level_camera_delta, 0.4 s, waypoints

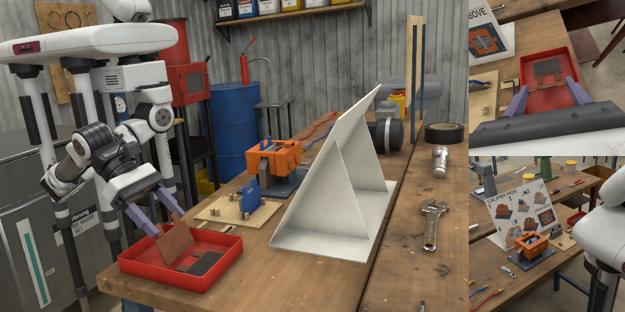R -168 315 682, 62 71 -34, -48 -1 -88, 71. Base. Camera 400, -3 28 96, 99 11 0

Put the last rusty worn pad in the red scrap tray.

R482527510505501509490 B500500500
